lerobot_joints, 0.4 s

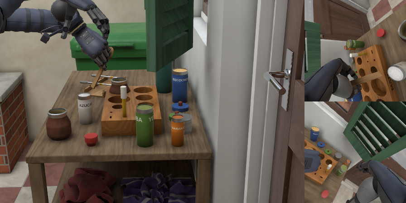R joints 111 40 -77 114 79 -97 72, 495 -119 1082, 0 0 -100, 100 0 0, 96, tips 15 -12 123, 21 106 124, 4 106 125, -13 107 122, -28 104 102. L joints 80 26 -71 115 50 -98 11, 519 68 937, 33 49 -81, -59 77 23, 4, tips 15 -33 125, 15 -61 125, 7 -45 64, -10 -42 58, -22 -40 52. Torso joints 584. Base. Camera 660 -1322 1321, 2 94 -35, 100 -3 -1
{"right_j1.pos": 110.5, "right_j2.pos": 39.7, "right_j3.pos": -77.4, "right_j4.pos": 113.5, "right_j5.pos": 79.2, "right_j6.pos": -96.7, "right_j7.pos": 71.8, "right_grip.pos": 100, "right_thumb_x.pos": 14.9, "right_thumb_y.pos": -12.1, "right_thumb_z.pos": 123.0, "right_index_x.pos": 21.1, "right_index_y.pos": 105.7, "right_index_z.pos": 124.2, "right_middle_x.pos": 4.0, "right_middle_y.pos": 106.3, "right_middle_z.pos": 125.3, "right_ring_x.pos": -12.5, "right_ring_y.pos": 106.7, "right_ring_z.pos": 121.6, "right_little_x.pos": -28.1, "right_little_y.pos": 104.4, "right_little_z.pos": 102.2, "left_j1.pos": 79.8, "left_j2.pos": 26.4, "left_j3.pos": -70.8, "left_j4.pos": 115.5, "left_j5.pos": 49.6, "left_j6.pos": -97.6, "left_j7.pos": 11.1, "left_grip.pos": 5, "left_thumb_x.pos": 15.1, "left_thumb_y.pos": -33.4, "left_thumb_z.pos": 124.5, "left_index_x.pos": 15.4, "left_index_y.pos": -61.1, "left_index_z.pos": 125.4, "left_middle_x.pos": 6.8, "left_middle_y.pos": -44.7, "left_middle_z.pos": 63.9, "left_ring_x.pos": -9.7, "left_ring_y.pos": -41.5, "left_ring_z.pos": 57.8, "left_little_x.pos": -21.6, "left_little_y.pos": -40.5, "left_little_z.pos": 52.5, "t1.pos": 584.3, "forward.pos": 0.0, "left.pos": 0.0, "turn_left.pos": 0.0}

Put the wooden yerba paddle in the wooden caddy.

{"right_j1.pos": 110.5, "right_j2.pos": 39.7, "right_j3.pos": -77.4, "right_j4.pos": 113.5, "right_j5.pos": 79.2, "right_j6.pos": -96.7, "right_j7.pos": 71.8, "right_grip.pos": 100, "right_thumb_x.pos": 14.9, "right_thumb_y.pos": -12.0, "right_thumb_z.pos": 123.1, "right_index_x.pos": 21.1, "right_index_y.pos": 105.6, "right_index_z.pos": 124.2, "right_middle_x.pos": 3.9, "right_middle_y.pos": 106.3, "right_middle_z.pos": 125.3, "right_ring_x.pos": -12.6, "right_ring_y.pos": 106.7, "right_ring_z.pos": 121.6, "right_little_x.pos": -28.2, "right_little_y.pos": 104.3, "right_little_z.pos": 102.2, "left_j1.pos": 78.4, "left_j2.pos": 23.6, "left_j3.pos": -77.3, "left_j4.pos": 117.0, "left_j5.pos": 38.6, "left_j6.pos": -83.4, "left_j7.pos": -5.0, "left_grip.pos": 0, "left_thumb_x.pos": 15.2, "left_thumb_y.pos": -41.1, "left_thumb_z.pos": 122.5, "left_index_x.pos": 16.4, "left_index_y.pos": -53.6, "left_index_z.pos": 123.4, "left_middle_x.pos": 6.8, "left_middle_y.pos": -44.7, "left_middle_z.pos": 63.9, "left_ring_x.pos": -9.8, "left_ring_y.pos": -41.7, "left_ring_z.pos": 57.6, "left_little_x.pos": -21.2, "left_little_y.pos": -40.2, "left_little_z.pos": 52.4, "t1.pos": 584.2, "forward.pos": 0.1, "left.pos": 0.0, "turn_left.pos": 0.0}
